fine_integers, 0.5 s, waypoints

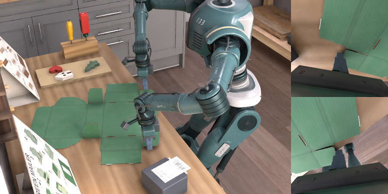R 342 -83 822, -7 0 -100, -8 -100 0, 0. L 342 340 821, -6 -1 -100, 10 -100 0, 0. Base. Camera 377 1571 1877, -2 -83 -56, -100 4 -2
34188,-8295,82181,31364,-1285,-1089,0,34222,34015,82051,31336,1499,-1014,0,0,0,0

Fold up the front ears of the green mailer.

34429,-6692,84965,34587,-1359,-7328,0,34540,32314,84873,26815,1101,-5585,0,0,6,2
